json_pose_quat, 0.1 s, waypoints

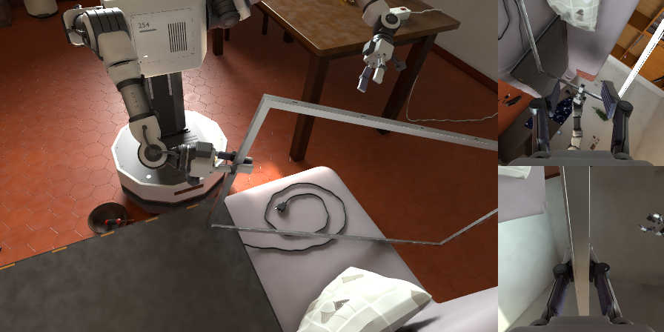R 757 23 851, 37 92 -15, -92 39 8, 13. L 626 491 895, 63 -65 -42, 58 5 81, 57. Camera 1263 -254 1465, -59 33 -73, 43 90 7
{"right": {"position": [0.757, 0.023, 0.851], "rotation": [0.523, -0.398, 0.647, 0.386], "gripper": 0.013}, "left": {"position": [0.626, 0.491, 0.895], "rotation": [0.534, 0.684, 0.489, 0.081], "gripper": 0.057}}

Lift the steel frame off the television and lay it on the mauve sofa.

{"right": {"position": [0.788, 0.065, 0.820], "rotation": [0.508, -0.308, 0.692, 0.411], "gripper": 0.000}, "left": {"position": [0.627, 0.492, 0.895], "rotation": [0.535, 0.685, 0.488, 0.079]}}
